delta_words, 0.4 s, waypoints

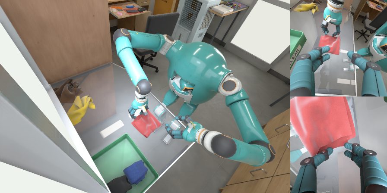R 42 703 424, -4 100 -1, -90 -4 -43, 28, tips 0 -23 146, 12 22 147, -12 22 147. L 201 563 303, -45 62 64, 70 -20 68, 44, tips 0 31 146, 12 -30 146, -12 -30 146. Base. Camera 1574, 9 78 62, 99 -12 0

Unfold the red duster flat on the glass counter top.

R down 15 tipleft 1 open 1t500500500i500500500m500500500 L right 0 open 1t500500500i500500500m500500500 B500500500
